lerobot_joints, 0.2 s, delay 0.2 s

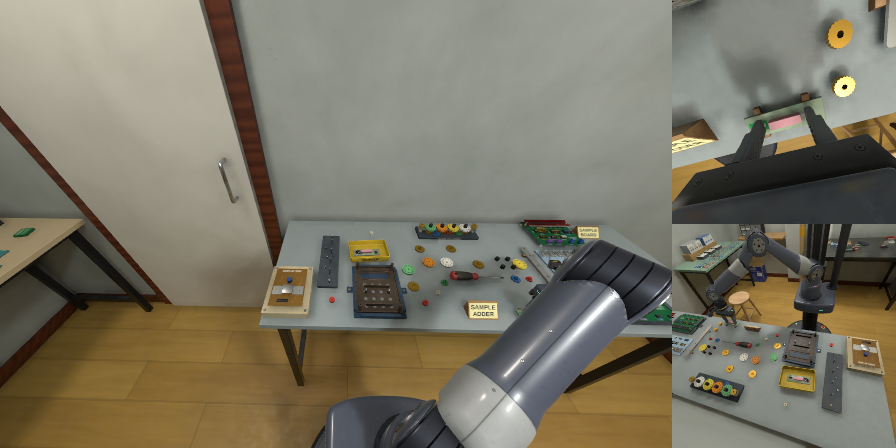R joints 55 61 54 0 64 -54, 405 -487 827, 0 -1 -100, -1 -100 1, 58. Torso joints 469. Base. Camera 26 153 1505, 77 1 -64, 2 -100 0
{"j1.pos": 54.6, "j2.pos": 61.5, "j3.pos": 54.3, "j4.pos": -0.4, "j5.pos": 64.0, "j6.pos": -53.7, "grip.pos": 53, "t1.pos": 468.9, "forward.pos": 0.0, "left.pos": 0.0, "turn_left.pos": 0.0}

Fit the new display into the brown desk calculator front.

{"j1.pos": 54.6, "j2.pos": 61.5, "j3.pos": 54.1, "j4.pos": -0.4, "j5.pos": 64.2, "j6.pos": -53.7, "grip.pos": 40, "t1.pos": 468.8, "forward.pos": 0.0, "left.pos": 0.0, "turn_left.pos": 0.0}
